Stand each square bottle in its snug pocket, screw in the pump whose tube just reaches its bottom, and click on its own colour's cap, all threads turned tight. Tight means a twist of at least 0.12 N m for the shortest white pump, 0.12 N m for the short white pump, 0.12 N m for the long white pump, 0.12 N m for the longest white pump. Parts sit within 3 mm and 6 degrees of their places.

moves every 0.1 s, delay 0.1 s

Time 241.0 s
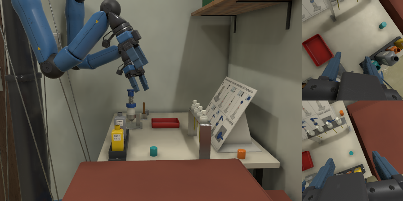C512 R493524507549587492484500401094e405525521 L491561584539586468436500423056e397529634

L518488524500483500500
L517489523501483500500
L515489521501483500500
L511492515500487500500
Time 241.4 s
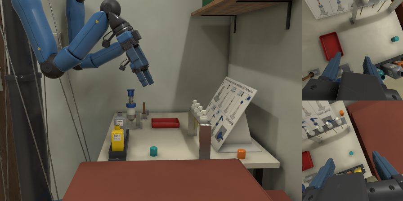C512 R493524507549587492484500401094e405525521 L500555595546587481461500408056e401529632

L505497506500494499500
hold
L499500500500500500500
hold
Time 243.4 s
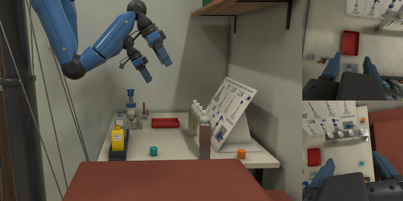C512 R517524524549587506512500401094e428525513 L499554612550586497494500400056e394529618

hold
hold
hold
R507510505500500499460
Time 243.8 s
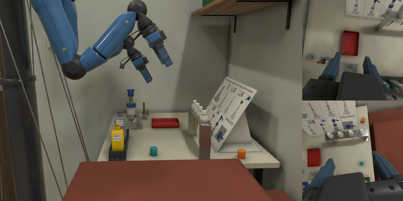C512 R517524524549587506512500401094e428525513 L499554612550586497494500400056e394529618

R516522510500499499460
R521530514500499499460
R524533516500500499464
R524535518500500499500
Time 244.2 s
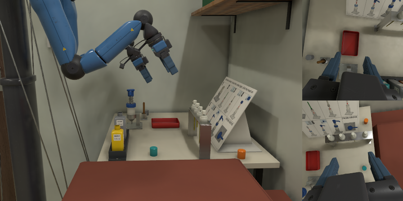C512 R524535529550586506512500401067e427525514 L500554612550586497494500400056e394529618

R524535518500499498500
R524535518
R524535517501499498500
R523533516
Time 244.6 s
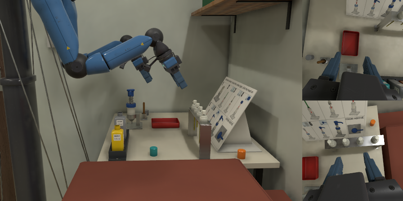C512 R537553537552585507514500401052e431524517 L499554612550586497494500400056e394529618

R522530515500500498500
R518524512500500498500
R512517509500499498500
R506508505
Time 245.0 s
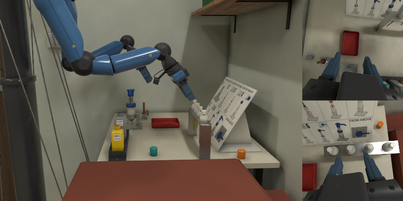C512 R545564543554584507514500401052e436522519 L500554612550586497494500400056e394529618

R501502502
hold
hold
R506510502
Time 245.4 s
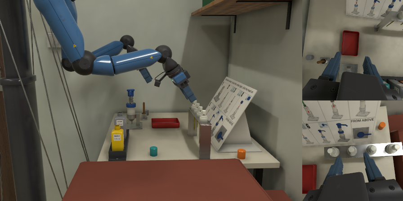C512 R545564543554584508515500401052e436522519 L499554612550586497494500400056e394529618

R511520504
R513521504
R513519502501500500492
R511517501
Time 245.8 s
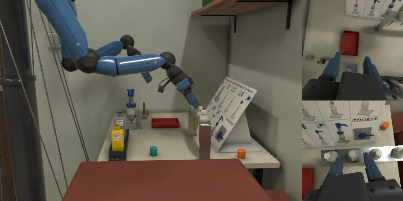C512 R550572545554584508515500401052e440520520 L500554612550586497494500400056e394529618

R509514501
R504508501
hold
hold
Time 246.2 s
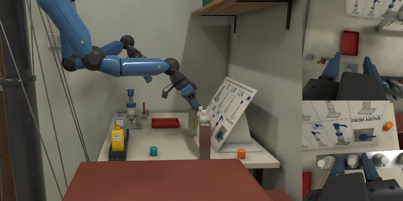C512 R553578545554584508514501401044e444518521 L500554612550586497494500400056e394529618

R500499500500500500479
hold
hold
R500500500
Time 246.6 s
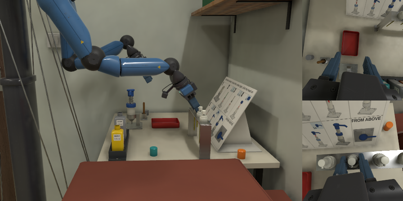C512 R553577545554584508514501401030e445518521 L500554612550586497494500400056e394529618

R500498500
R500490500
R500480500
R499472500
R499468500
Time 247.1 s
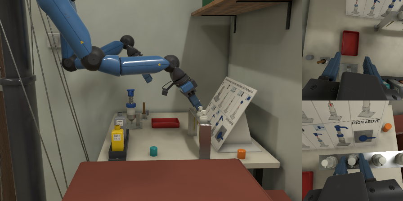C512 R553571545554584508515501401030e444518521 L500554612550586497494500400056e394529618

R500467500
R501470500
R500482500
hold
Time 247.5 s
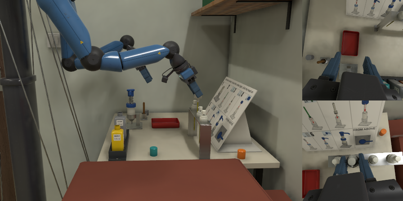C512 R553559545554584508514501401030e444518521 L500554612550586497494500400056e394529618

hold
hold
R485497497
R469494494
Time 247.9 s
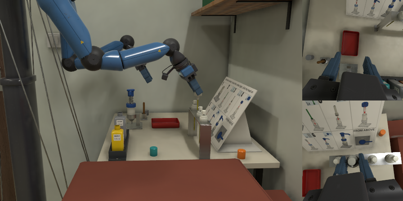C512 R552557545554584508514501401030e442519520 L500554612550586497494500400056e394529618

R458493493
R452493492
R450494491
R450495491
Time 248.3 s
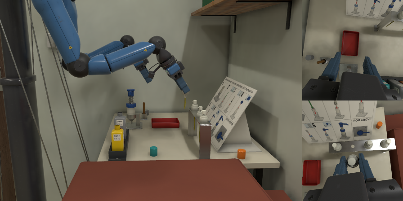C512 R533554542554584508515501401030e424526516 L499554612550586497494500400056e394529618

R450497491
R450499491
R450501492
R450504492
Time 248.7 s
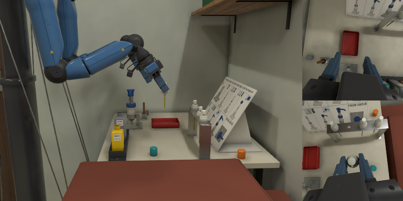C512 R514553538554584508515501401030e409529512 L500554612550586497494500400056e394529618

R451509491
R452514491500500499500
R454518492
R455521492
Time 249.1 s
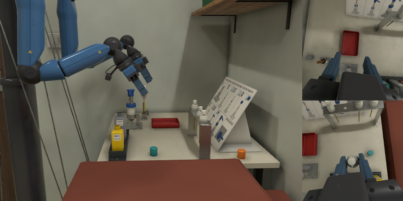C512 R489558534555583508515500401030e381527503 L499554612550586497494500400056e394529618

R458523492
R461523493
R469519495
R478514496
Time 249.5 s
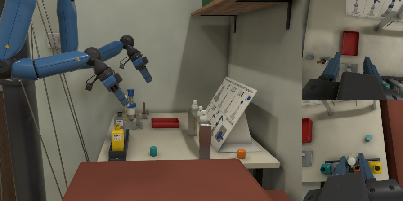C512 R473567531555583508514500401030e367521496 L499554612550586497494500400056e394529618

R488507498
hold
hold
hold
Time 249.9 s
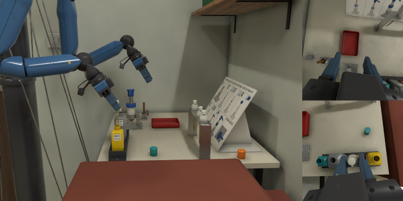C512 R466570530555583508515500401030e362518492 L499554612550586497494500400056e394529618

R501511500
R501521499499501500500
R501524499
R501523500
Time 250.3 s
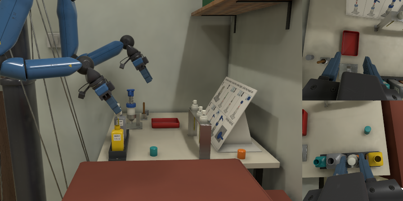C512 R467575530555583507514500401030e362519492 L499554612550586497494500400056e394529618

R500521500
R500517500
R500510500
hold
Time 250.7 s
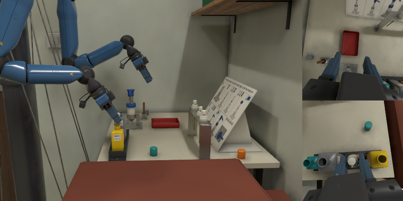C512 R467585530555583507514499401030e364520493 L500554612550586497494500400056e394529618

hold
hold
R499506500
R499512500501499501500
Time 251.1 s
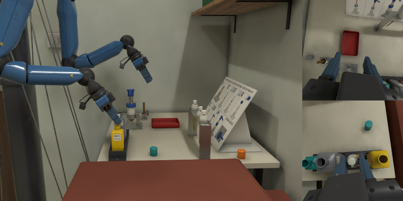C512 R467587530555583507514500401030e364520493 L499554612550586497494500400056e394529618

R500512500
R500509500
R500508500
R500506500500500500511
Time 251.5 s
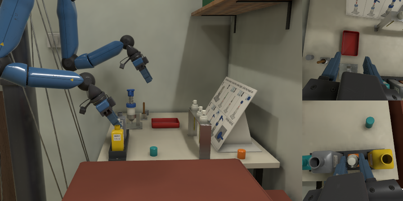C512 R467591530554584508515500401030e365520494 L500554612550586497494500400056e394529618

R500504500
hold
hold
hold
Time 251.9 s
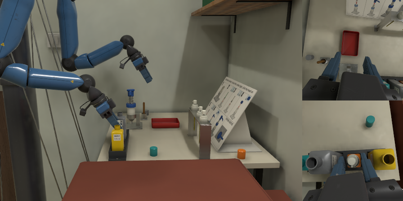C512 R467592530554584508515501401041e365520494 L500554612550586497494500400056e394529618

hold
R500500500500500501500
R500501500499500508500
R499501500498500515500
R499501501497500518500
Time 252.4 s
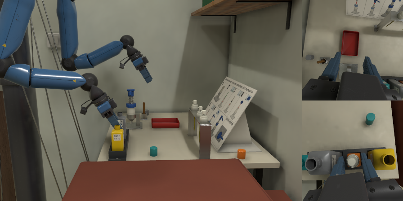C512 R467593530544590507514501401041e368522497 L499554612550586497494500400056e394529618

R499502501497500519500
R499503500497500519500
R499502499497500519500
R499502499497500519500
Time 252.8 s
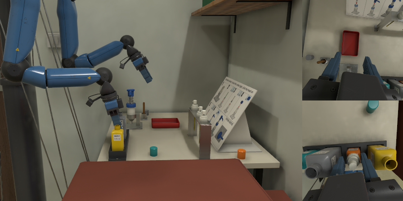C512 R466594530517599503514500401041e381527503 L500554612550586497494500400056e394529618

R499502500497497518500
R500501500497479511500
R500500500499460503500
R499500500500452500500
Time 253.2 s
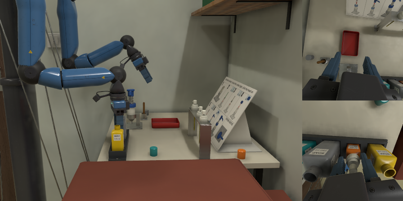C512 R466595530500600501545501411041e390529507 L500554612550586497494500400056e394529618

R499499500500451500500
R500499500499451500500
R501500500500451500500
R501500500500451500500
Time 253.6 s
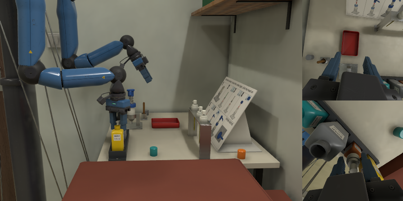C512 R466594530499600500594501466041e390529507 L499554612550586497494500400056e394529618

R500500500500451500500
R499500500500451500500
R499500500500451500500
R500499500500451499500
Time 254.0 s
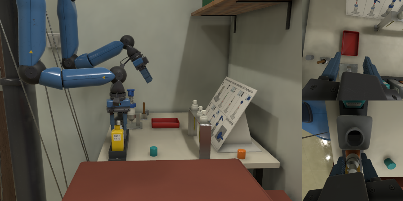C512 R466594530499600500591501541041e390529507 L500554612550586497494500400056e394529618

R500499500500451499500
R500500500500451500500
R501500500500451500500
R501500500500451500500
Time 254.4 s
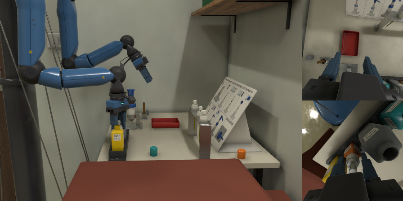C512 R466594530500600500538500592041e390529507 L500554612550586497494500400056e394529618

R500500500500454500500
R499500500500472500500
R499500500500491500500
hold
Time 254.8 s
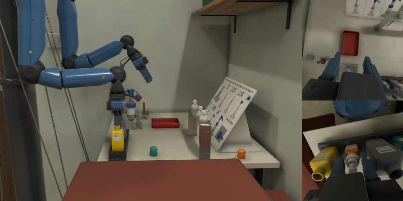C512 R466594530500600500495500600041e390529507 L500554612550586497494500400056e394529618

hold
R500499500500500500483
hold
R500500500
hold
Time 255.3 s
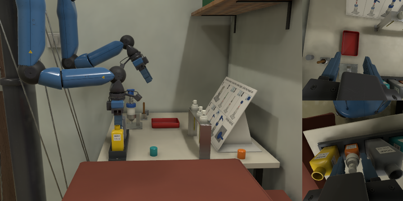C512 R466594530500600500494500600041e390529507 L500554612550586497494500400056e394529618

hold
hold
R500500500500504500500
R500500500500523500493
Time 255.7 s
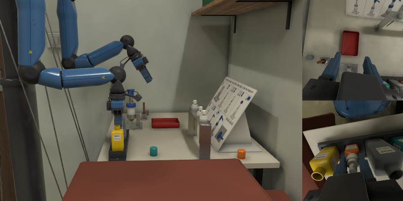C512 R466594530500600500495500600031e390529507 L500554612550586497494500400056e394529618

R500500500500543500504
R500500500500552500500
R500500500500554500500
R500500500500554500500
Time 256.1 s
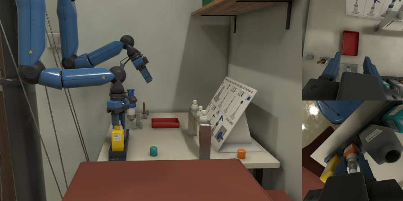C512 R466595530500600499565500576031e390529507 L500554612550586497494500400056e394529618

R499500500500553500500
R499500500501553500500
R499500500501554500500
R500500501500554500500
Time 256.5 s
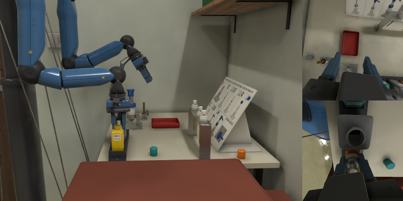C512 R466595529501600500599499514031e390529506 L500554612550586497494500400056e394529618

R500500501500553500500
R500500501501553500500
R500500500501554500500
R500500500501554500500
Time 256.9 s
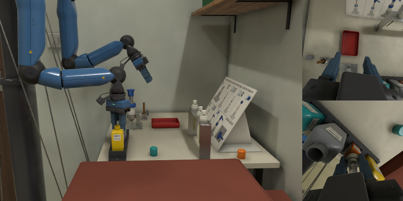C512 R466595529500600499570499428031e390529507 L500554612550586497494500400056e394529618

R499500501501553500500
R499500501501553500500
R500500501501553500500
R500500501501554500500
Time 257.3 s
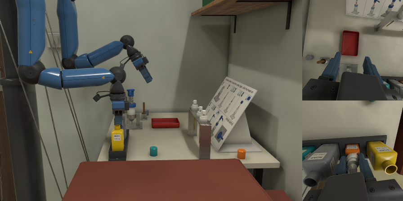C512 R466595529500600499505499400031e390529506 L500554612550586497494500400056e394529618

R500500501501554500500
R500500501501553500500
R500500501501553499500
R500500500500554499500
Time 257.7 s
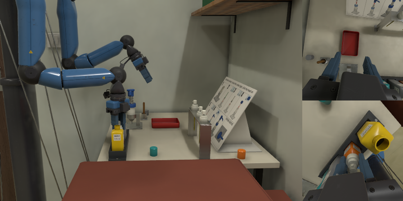C512 R466595530500600499423500436031e390529507 L500554612550586497494500400056e394529618

R500500500501554500500
R500500501501553500500
R500500501500553499500
R500500501500554499500
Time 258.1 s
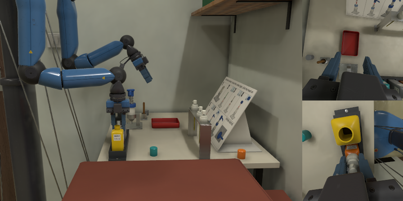C512 R466595530500600499400500503031e390529507 L500554612550586497494500400056e394529618

R500500500501554500500
R500500500501553500500
R500500500500550500510
R500500501500531500500
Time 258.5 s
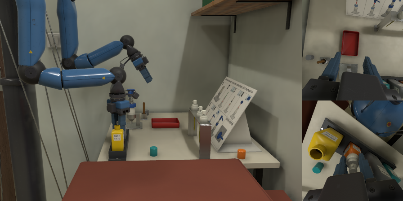C512 R466595530500600500441500581031e390529507 L500554612550586497494500400056e394529618

hold
hold
hold
hold
R499499499500478500500
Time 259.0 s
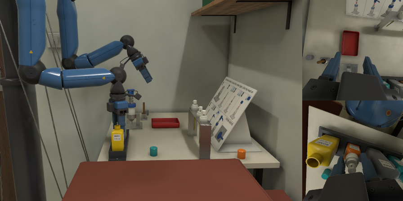C512 R466595530500600500449500586041e390529507 L500554612550586497494500400056e394529618

R500499499500455500500
R500500500500448500500
R500500500500448500500
R500500500500448500500
